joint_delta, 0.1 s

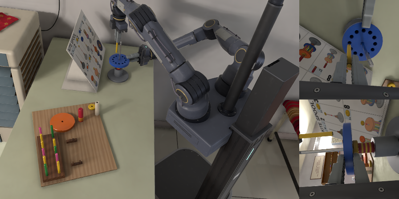R joints 21 91 37 71 52 43 -57, 577 110 110, 18 98 0, 1 0 -100, 14. L joints 0 54 17 56 -34 77 -80, 624 159 226, 0 0 -100, -98 18 -1, 8. Torso joints 563. Base. Camera -441 1001 1100, 49 -54 -69, -64 -75 14

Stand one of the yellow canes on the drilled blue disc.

R500500500500500500500486 L499500500503501497503492 B500500500
